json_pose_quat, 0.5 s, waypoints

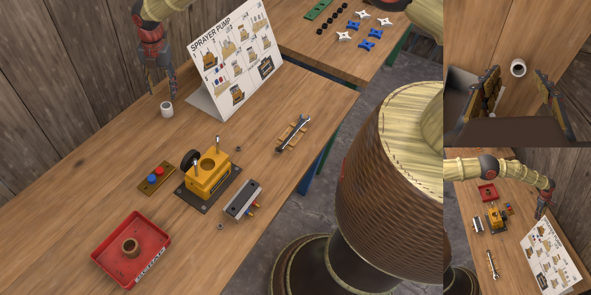R 793 -230 130, -1 1 -100, 99 13 -1, 63. Camera 354 503 902, 18 -58 -80, -96 -29 0
{"arm": {"position": [0.793, -0.230, 0.130], "rotation": [0.005, -0.660, -0.751, -0.001], "gripper": 0.063}}

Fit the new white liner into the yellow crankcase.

{"arm": {"position": [0.796, -0.245, 0.077], "rotation": [0.003, -0.643, -0.766, -0.001]}}
